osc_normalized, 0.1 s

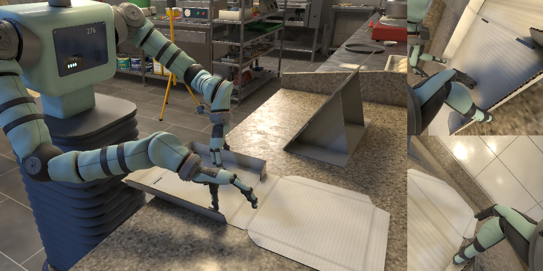R 646 -116 52, 44 6 -90, 89 12 44, 81, tips 14 -11 103, 18 85 105, 4 89 105. L 519 83 25, 21 29 -93, -19 95 25, 64, tips 11 1 104, 16 -76 106, 3 -75 106. Base. Camera 876 -640 516, -45 77 -45, 86 50 -1

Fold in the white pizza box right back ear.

[-0.003, 0.000, -0.002, 0.000, 0.000, 0.000, -1.00, 0.000, 0.000, 0.000, 0.000, 0.000, 0.000, 0.000, 0.000, 0.000, 0.000, 0.000, 0.000, 0.000, 0.000, 0.000, -0.28, 0.000, 0.006, 0.000, -0.001, -0.009, -0.005, 0.000, 0.000, 0.000, 0.000, 0.000, 0.000]
